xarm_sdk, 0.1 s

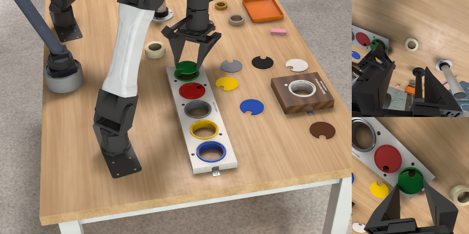R 309 -119 48, -14 -13 -98, -69 73 1, 59. L 265 50 175, 12 -11 -99, 4 99 -11, 75. Camera -92 -1248 889, 23 72 -65, 94 -34 -5
right.set_servo_cartesian([309.2, -119.3, 48.5, 179.7, -11.1, -136.5])
right.set_gripper_position(664)
left.set_servo_cartesian([265.0, 50.3, 174.6, -173.8, 6.9, 178.6])
left.set_gripper_position(850)

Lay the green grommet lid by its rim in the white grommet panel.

right.set_servo_cartesian([308.9, -119.5, 45.1, 179.7, -11.1, -136.5])
right.set_gripper_position(551)
left.set_servo_cartesian([265.0, 50.0, 174.5, -173.9, 6.9, 178.4])
